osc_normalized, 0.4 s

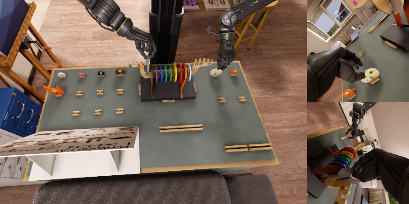R 486 -94 232, 39 20 -90, -15 98 15, 1, tips 12 33 104, 20 46 106, 5 47 105, -8 36 47, -18 35 43. L 398 247 87, 18 2 -98, -98 -9 -19, 16, tips 13 -25 105, 20 -53 106, 5 -53 106, -8 -34 55, -19 -34 49. Base. Camera 931 -64 710, -46 0 -89, -3 100 1

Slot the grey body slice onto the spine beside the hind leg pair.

[-0.001, 0.003, -0.013, 0.000, 0.000, 0.000, 1.00, 0.000, 0.000, 0.000, 0.000, 0.000, 0.000, 0.000, 0.000, 0.000, 0.000, 0.000, 0.000, 0.000, 0.000, 0.000, 0.000, 0.000, 0.000, 0.000, 0.000, 0.000, 0.61, 0.000, 0.000, 0.000, 0.000, 0.000, 0.000, 0.000, 0.000, 0.000, 0.000, 0.000, 0.000, 0.000, 0.000, 0.000, 0.000, 0.000, 0.000]
